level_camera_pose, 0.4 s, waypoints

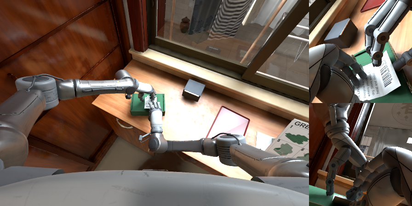R -23 718 417, -20 51 84, 17 -82 54, 26, tips 15 28 135, 25 70 136, 6 70 136, -11 71 131. L -46 736 483, 1 100 1, -97 1 -22, 38, tips 14 -24 134, 26 -81 136, 6 -76 135, -12 -78 131. Base. Head 2 58. Camera 816, 0 85 53, 100 0 0
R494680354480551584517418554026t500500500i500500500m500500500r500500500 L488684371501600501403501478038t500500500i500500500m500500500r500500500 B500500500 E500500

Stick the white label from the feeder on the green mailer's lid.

R494679350479551583516418555022t501504499 L487687371498600500403498477043i499498500m499492503
